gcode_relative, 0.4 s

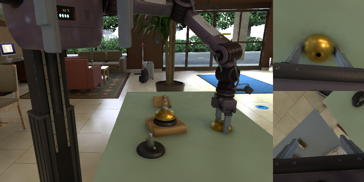R 484 -212 351, 0 0 -100, 0 100 0, 110. L 517 369 13, 0 0 -100, 56 -83 0, 80. Base. Camera 694 -385 352, -61 75 -26, 78 63 -2

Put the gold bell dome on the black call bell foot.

T2 G91 G1 X0.2 Y0.2 Z3.7 A-0.1 B0.1 C0.0 S69.6
